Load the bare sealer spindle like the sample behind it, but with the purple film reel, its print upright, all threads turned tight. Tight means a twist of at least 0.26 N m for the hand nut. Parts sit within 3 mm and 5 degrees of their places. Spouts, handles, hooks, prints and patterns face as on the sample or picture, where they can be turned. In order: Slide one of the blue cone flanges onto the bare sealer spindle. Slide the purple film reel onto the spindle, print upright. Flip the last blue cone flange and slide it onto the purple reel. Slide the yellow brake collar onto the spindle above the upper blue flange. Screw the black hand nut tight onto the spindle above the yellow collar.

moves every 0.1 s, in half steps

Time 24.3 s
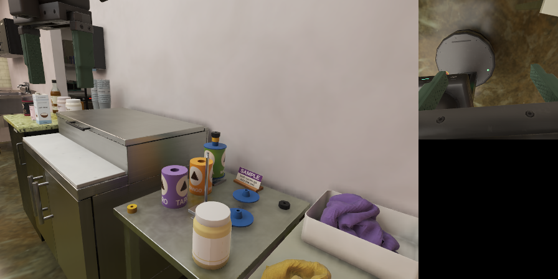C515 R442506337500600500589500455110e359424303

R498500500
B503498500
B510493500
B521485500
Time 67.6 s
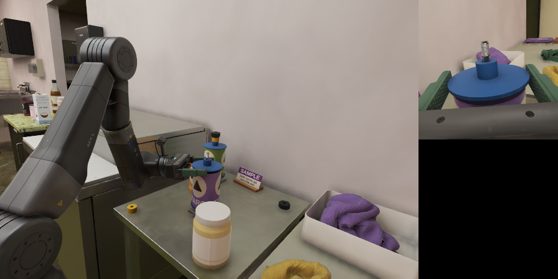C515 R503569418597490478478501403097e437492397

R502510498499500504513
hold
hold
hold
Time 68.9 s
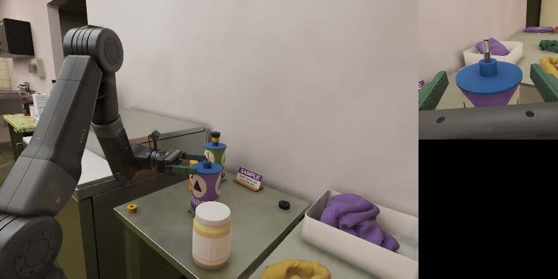C515 R495568420598501478478499402110e428487392

R479492499503496532500
R485494497504496534500
R485494497502496536500
R485494497502496536460
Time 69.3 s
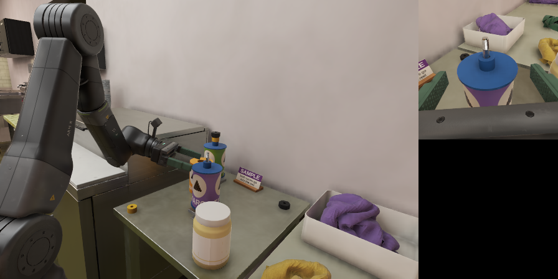C515 R491566420595526482482496402110e423478379

R484494500504496536460
R484494500504496536460
R481494498504496536500
R481494498504496536467
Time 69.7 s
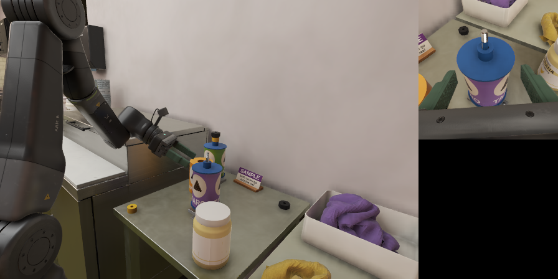C515 R487565420585551486487494401074e420473365

R481494498504494536500
R481494498504494536500
R479492499502496536500
R477492499502496536500
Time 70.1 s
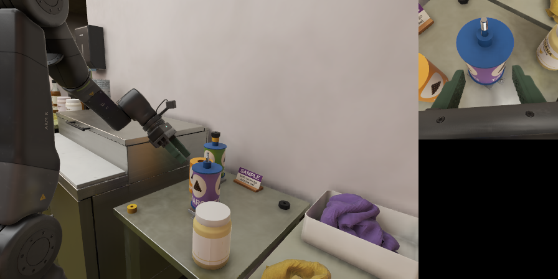C515 R483564420568573490493494400062e419470355

R477492497504496536500
R479492497504496534500
R477492499502496534500
R477492499502496536500
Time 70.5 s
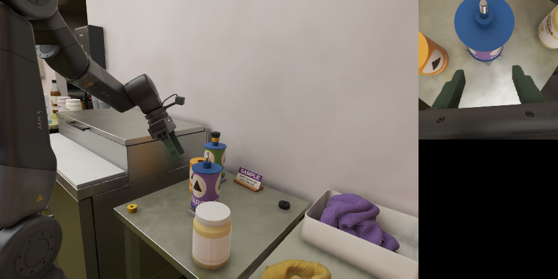C515 R478562420547588494498495400062e419469348

R475492498504496536500
R475492498504496536500
R473490498502496536500
R469488497502496534500
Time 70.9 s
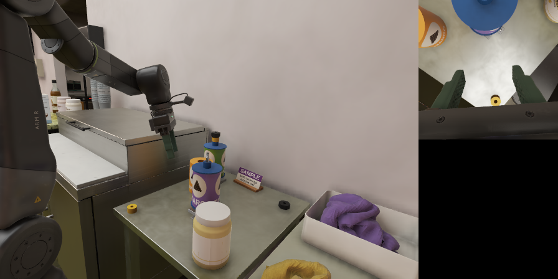C515 R472561420521598498502497400062e420468346

R458484495503496530500
R445482494504496526500
R430490491502498518500
R420504492500500510500
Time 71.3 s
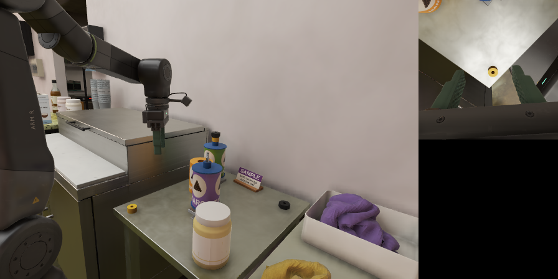C515 R460558418502600500505500400062e418468342

R420526490
R428550490
R443574493
R458590495
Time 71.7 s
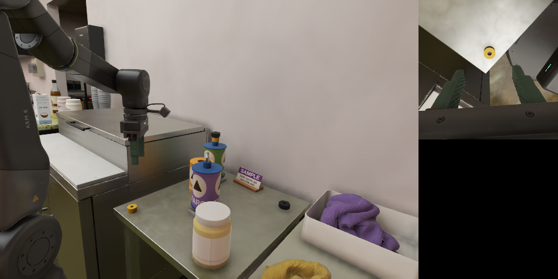C515 R444568417500600500505500400062e416467339

R472598496
R481598498
R489590498
R493578497
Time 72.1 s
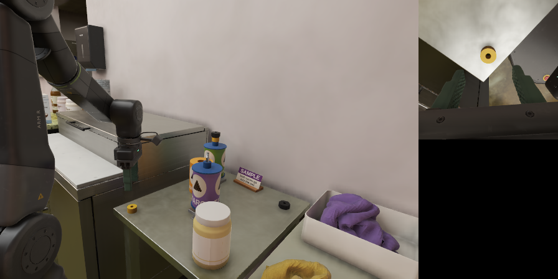C515 R440589416500600500505500400062e417469351

R498556498
R500534498
R500514498
hold
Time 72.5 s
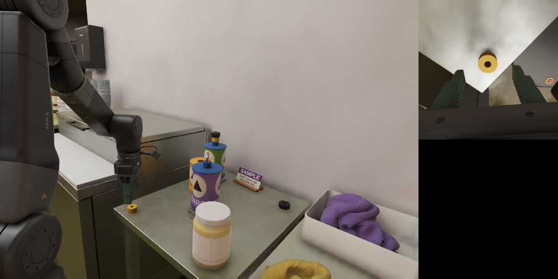C515 R439598416500600500505500400062e418471358

hold
hold
R500506500
R500514500
R500526500
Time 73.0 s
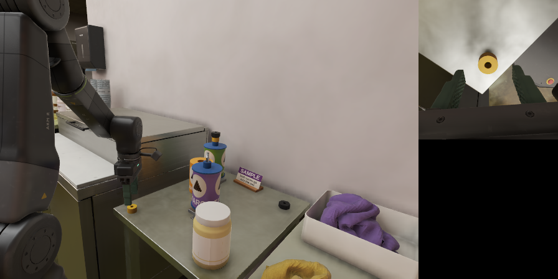C515 R439600416500600500505500400062e418471360

R500534500
R500538500
R500534500
R502524498
